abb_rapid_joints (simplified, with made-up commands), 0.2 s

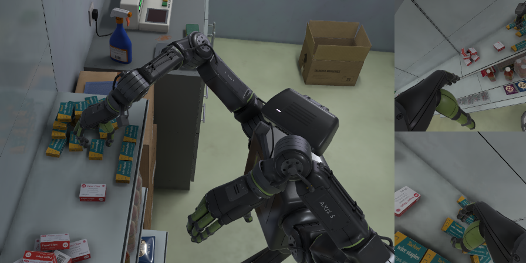R joints 137 27 -113 81 99 -80 60, 553 -149 1287, -1 1 -100, 98 -20 -1, 46, tips 14 16 124, 24 77 125, 6 78 125, -10 41 66, -22 39 59. L joints 0 138 55 82 125 -100 31, 328 275 1469, 0 0 -100, -100 0 0, 96, tips 15 12 123, 21 -106 124, 4 -106 125, -13 -107 122, -28 -104 102. Torso joints 459. Base. Camera 559 797 2302, -21 -67 -72, -97 22 8
T_ROB_R: MoveAbsJ [137.5,27.3,-112.9,80.7,98.9,-79.7,60.1], v10, fine, tool0;
T_ROB_R: g_MoveTo 46.4;
T_ROB_R: Set_thumb [14.5,16.1,124.4];
T_ROB_R: Set_index [23.9,77.3,125.1];
T_ROB_R: Set_middle [6.5,77.6,125.3];
T_ROB_R: Set_ring [-9.7,40.7,65.9];
T_ROB_R: Set_little [-21.6,39.5,59.2];
T_ROB_L: MoveAbsJ [-0.4,137.7,54.7,81.7,125.2,-99.7,30.6], v10, fine, tool0;
T_ROB_L: g_MoveTo 96.0;
T_ROB_L: Set_thumb [15.0,12.0,123.1];
T_ROB_L: Set_index [21.1,-105.6,124.2];
T_ROB_L: Set_middle [4.0,-106.2,125.3];
T_ROB_L: Set_ring [-12.6,-106.9,121.5];
T_ROB_L: Set_little [-28.2,-104.4,102.2];
Set_torso [459.5];
Set_base [0.0,0.0,0.0];

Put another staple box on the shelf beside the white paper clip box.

T_ROB_R: MoveAbsJ [137.6,27.4,-113.0,81.3,98.4,-79.4,60.8], v20, fine, tool0;
T_ROB_R: g_MoveTo 46.8;
T_ROB_R: Set_index [23.9,77.1,125.0];
T_ROB_R: Set_middle [6.4,77.7,125.2];
T_ROB_R: Set_ring [-9.8,39.9,65.8];
T_ROB_R: Set_little [-21.3,39.4,58.6];
T_ROB_L: MoveAbsJ [-0.5,137.7,54.7,81.7,125.2,-99.7,30.6], v10, fine, tool0;
